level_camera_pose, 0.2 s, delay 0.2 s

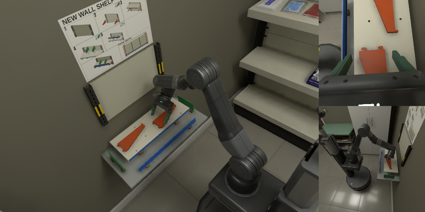R -126 984 853, -38 84 -39, -72 0 70, 96. Base. Camera 1858, -9 72 69, 99 13 0
R468746463462584461428500570096 B500500500

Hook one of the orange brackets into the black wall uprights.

R467754462457579456429500570096
